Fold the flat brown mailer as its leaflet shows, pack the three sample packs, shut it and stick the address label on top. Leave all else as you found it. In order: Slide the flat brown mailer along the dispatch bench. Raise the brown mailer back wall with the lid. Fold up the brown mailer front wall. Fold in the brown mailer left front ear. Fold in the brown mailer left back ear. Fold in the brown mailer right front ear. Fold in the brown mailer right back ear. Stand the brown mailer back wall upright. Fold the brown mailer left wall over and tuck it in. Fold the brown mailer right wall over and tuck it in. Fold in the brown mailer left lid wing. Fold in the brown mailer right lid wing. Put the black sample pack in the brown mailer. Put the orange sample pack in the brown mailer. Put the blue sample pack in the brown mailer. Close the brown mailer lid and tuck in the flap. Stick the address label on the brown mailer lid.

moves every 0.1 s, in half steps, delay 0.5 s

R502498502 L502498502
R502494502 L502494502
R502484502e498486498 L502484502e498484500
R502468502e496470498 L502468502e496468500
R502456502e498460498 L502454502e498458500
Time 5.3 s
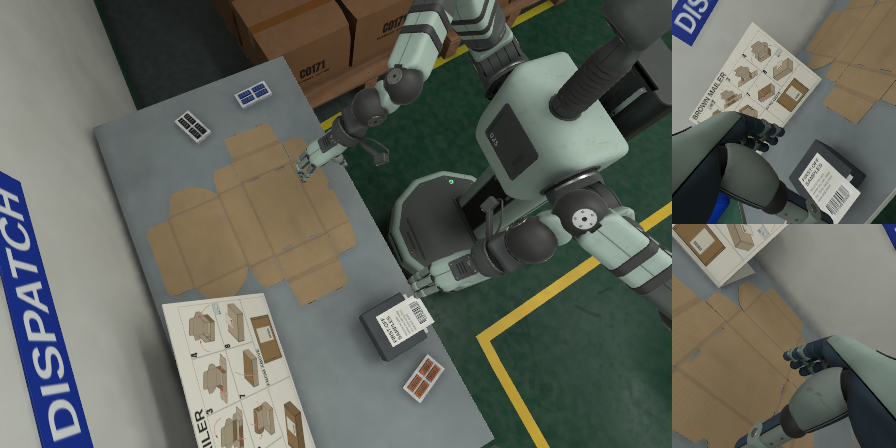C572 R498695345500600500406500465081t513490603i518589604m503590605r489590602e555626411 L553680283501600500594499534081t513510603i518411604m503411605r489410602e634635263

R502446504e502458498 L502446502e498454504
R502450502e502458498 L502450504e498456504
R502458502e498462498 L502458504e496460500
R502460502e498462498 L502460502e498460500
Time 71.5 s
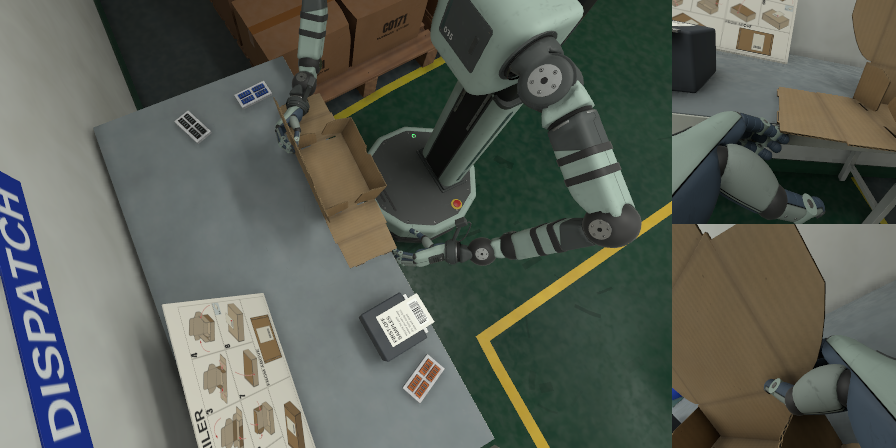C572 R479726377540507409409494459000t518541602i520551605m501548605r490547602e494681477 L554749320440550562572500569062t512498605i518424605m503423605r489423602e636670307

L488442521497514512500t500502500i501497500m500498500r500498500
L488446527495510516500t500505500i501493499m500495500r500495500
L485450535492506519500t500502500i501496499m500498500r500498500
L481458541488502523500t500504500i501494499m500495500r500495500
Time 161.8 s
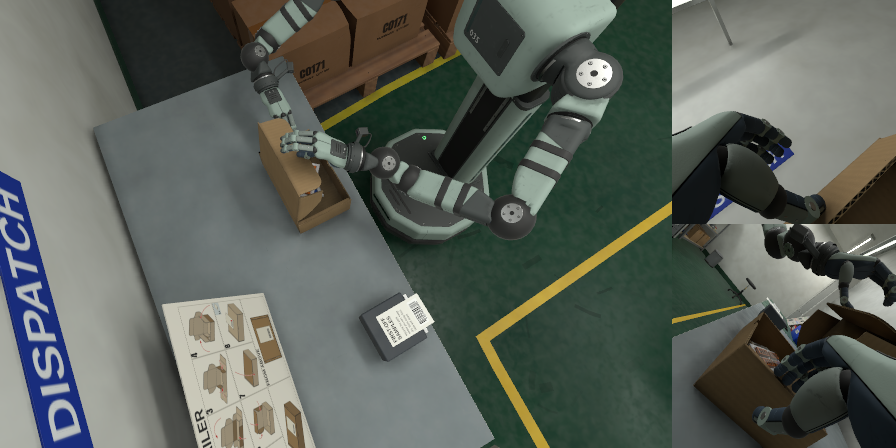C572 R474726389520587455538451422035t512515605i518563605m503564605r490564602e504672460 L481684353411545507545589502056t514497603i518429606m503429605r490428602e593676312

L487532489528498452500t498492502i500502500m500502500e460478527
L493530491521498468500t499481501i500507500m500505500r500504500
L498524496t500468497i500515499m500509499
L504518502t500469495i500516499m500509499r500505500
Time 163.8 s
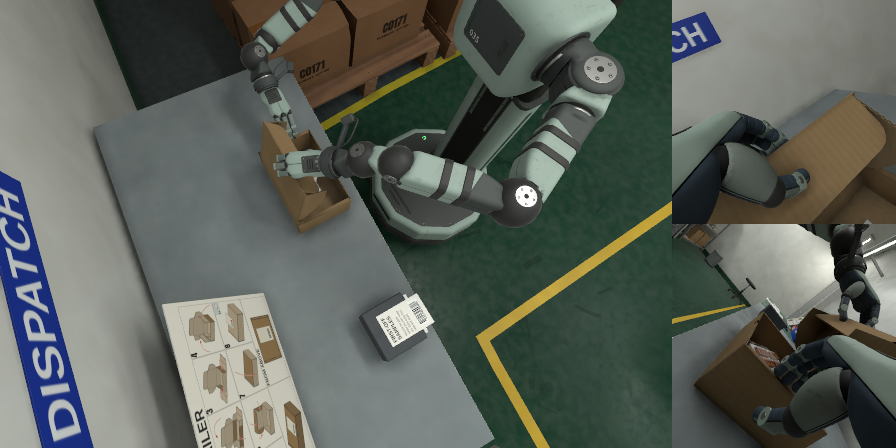C572 R474726389520587455538451422035t512515605i518563605m503564605r490564602e504672460 L481696351466585540593525525023t515473603i517436605m503438605r490440602e585660313

L539546517497500514500
L531550517497500508500t497502500i499500500m500499500r500498500e526544496
L523552514494502504500t497503500i499499500m500498500r500497500
L515552511490502499500t496502499m500499499
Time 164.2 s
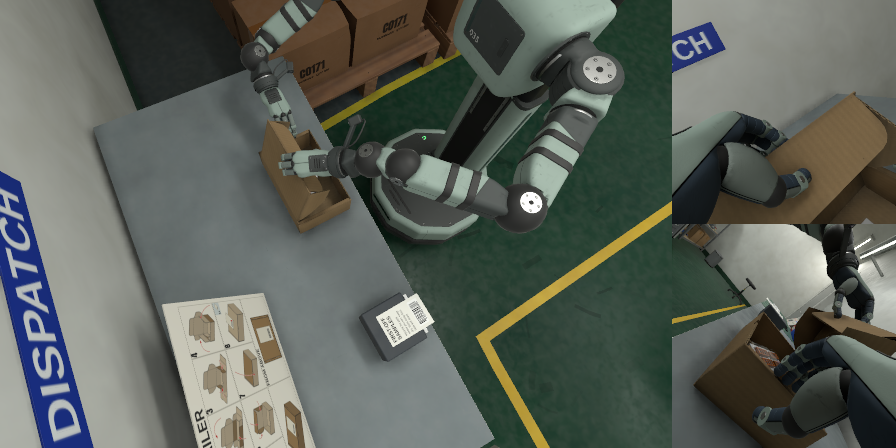C572 R474726389520587455538451422035t512515605i518563605m503564605r490564602e504672460 L484698352460584538591532525025t517473603i518434605m503437605r490439602e590663311

L509552511488502495500t495508500i500496499m500497499r500496500
L505550508489502493500t494508501i500498500m500499500r500498500
Rm500490498 L502546506491502489500t493513501i501495499m500495500r500495500
L500540506493502487500t494511501i501497500m500498501r500498500
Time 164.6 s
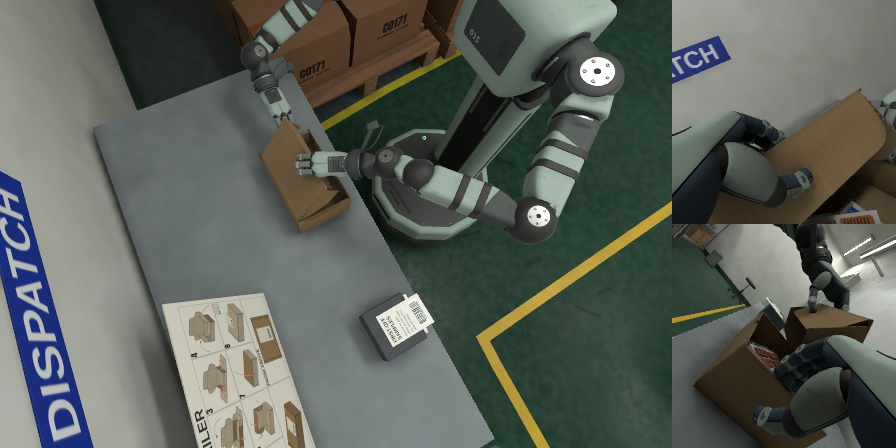C572 R474726389520587455538451422035t512515605i518563605m503563605r490564602e504672460 L492705356452580536588541524028t518475603i518433605m503435605r490436602e597670308

L500536506493502485500t495513500i501494500m500495501r500496500
Rm500490497 L500534506495504486500t499506500i500497500m499499501r499499500
L498534506495504486500t502504500i500495500m499497501r499497500
L499534508495504486500t503502500i500495500m499497501r499497500
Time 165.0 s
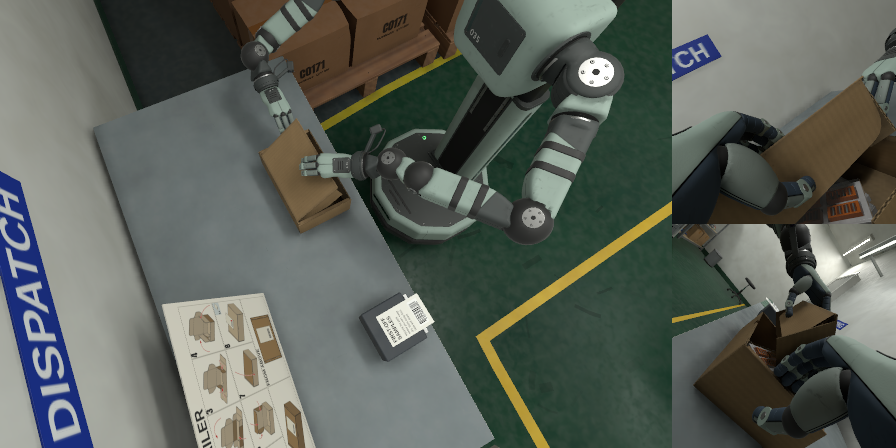C572 R474726389520587455538451422035t512515605i518563605m503563606r490564602e504672460 L494714358454583531589542520041t515483603i517429605m504429604r490430602e597673309

L503534508495502486500t502503500i500495500m500497501r500497501
Rm500490496 L509530509495500488500t501503500i499497500r500499501
Rm500489496 L519522508497496492500t501504500i499499501m500501501r500500501
L528516506498492496500m500504501r500503501
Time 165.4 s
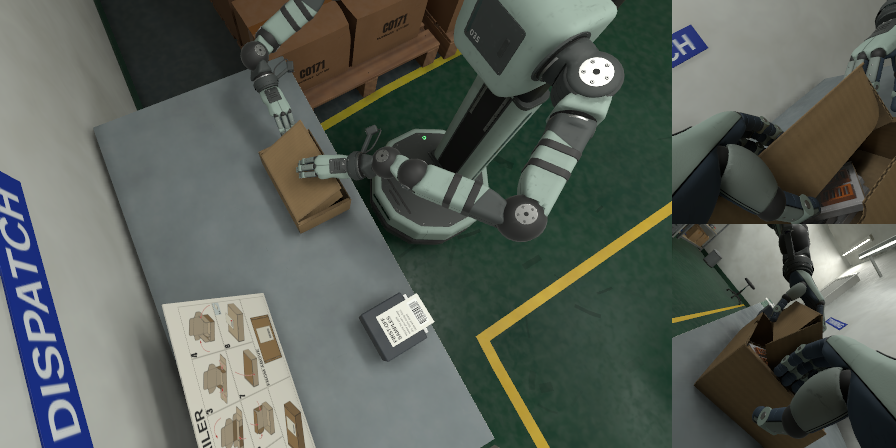C572 R474726389520587455538451422035t512515605i518563605m503563606r490564602e504672461 L493718358460588527591536517063t509497604i518421605m504421605r490423602e594672310

L532510505500492498500i499504502m500508502r500506502e519516493
L536508505500492500500i499508503m500512502r500510503e521514492
Rm500487496 L542512505500494500500i499510503m499514502r500513503
L537522509500496500500i499510503m499516502r500514503
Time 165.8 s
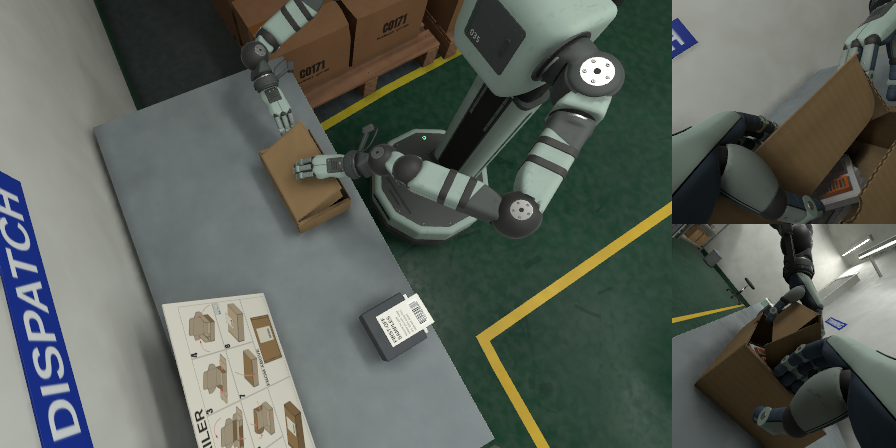C572 R474726390520587455538451422035t512515605i518563605m503564606r490564602e504672461 L493720358464590523593533517075t512499604i518412604m503412604r490415601e591671311

Ri500499500m500488497 L527526508i500507501m500512500r500512501
L525538512i500506501m500512500
L523542512i500506501m500513500r500513501
Rm500487497 L521538510m500514501r500513501
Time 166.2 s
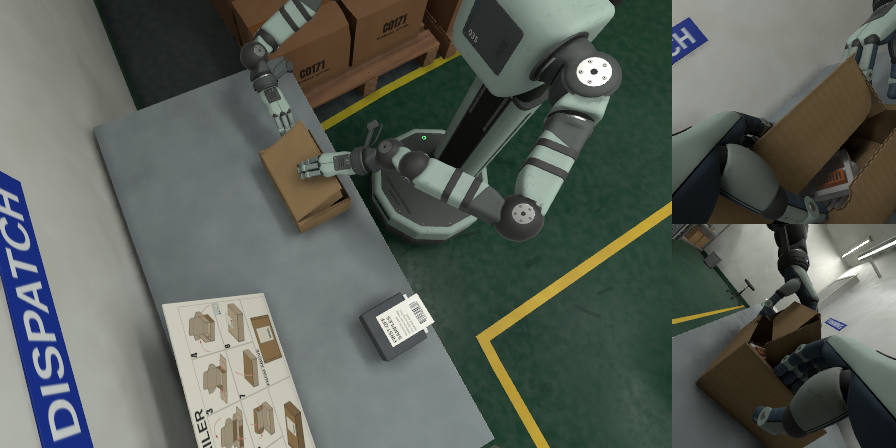C572 R473726390520587454538450422036t512515605i518564605m503565606r490564602e504672461 L497720359461590520591534522081t513502604i518409603m504407604r489409601e594673310

Li500500499m500506500r500508500
Li500498499m500495500r500504500
Rm501491500 Lm500492500r499501500
Rm501491501 Li501500500r499500500
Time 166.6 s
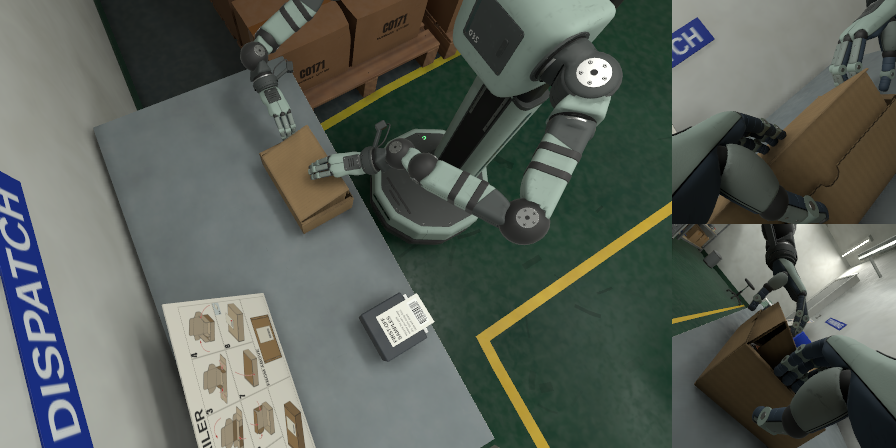C572 R473726390520587454538450422035t512515605i518563605m503564605r490564602e504672461 L502723360459589518590536525075t513502604i517416605m503413605r490415602e597675309

Rm501491501 Lm500498500r500499500
Rm500492501 Lr500497500
R504514504 L498496502r500496500
R506500504 L498482500r500496500
